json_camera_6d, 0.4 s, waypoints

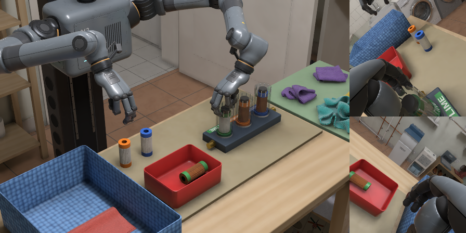R -155 -9 1705, 1 84 54, 65 40 -65, 49, tips 17 14 123, 26 79 125, 6 80 125, -13 40 67. L 165 -29 1920, 0 84 54, 76 -35 54, 49, tips 17 -13 124, 26 -79 125, 6 -79 125, -13 -42 57. Base. Camera 1990, -1 -84 -54
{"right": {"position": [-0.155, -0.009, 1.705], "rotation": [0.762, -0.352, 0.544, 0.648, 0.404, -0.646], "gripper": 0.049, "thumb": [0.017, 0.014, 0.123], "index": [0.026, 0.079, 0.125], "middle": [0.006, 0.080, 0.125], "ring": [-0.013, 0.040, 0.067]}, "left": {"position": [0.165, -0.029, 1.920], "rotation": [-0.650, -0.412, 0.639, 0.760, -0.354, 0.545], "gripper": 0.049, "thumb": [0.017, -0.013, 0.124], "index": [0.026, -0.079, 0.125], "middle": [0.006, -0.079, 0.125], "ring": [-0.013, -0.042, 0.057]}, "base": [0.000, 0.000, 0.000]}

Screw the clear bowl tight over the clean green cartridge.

{"right": {"position": [-0.156, -0.009, 1.705], "rotation": [0.761, -0.353, 0.544, 0.648, 0.405, -0.645], "gripper": 0.049, "thumb": [0.017, 0.014, 0.123], "index": [0.027, 0.079, 0.125], "middle": [0.006, 0.080, 0.125], "ring": [-0.013, 0.040, 0.066]}, "left": {"position": [0.165, -0.030, 1.918], "rotation": [-0.372, -0.503, 0.780, 0.928, -0.202, 0.313], "gripper": 0.035, "thumb": [0.020, -0.053, 0.113], "index": [0.025, -0.058, 0.120], "middle": [0.006, -0.058, 0.118], "ring": [-0.013, -0.041, 0.057]}, "base": [0.000, 0.000, 0.000]}
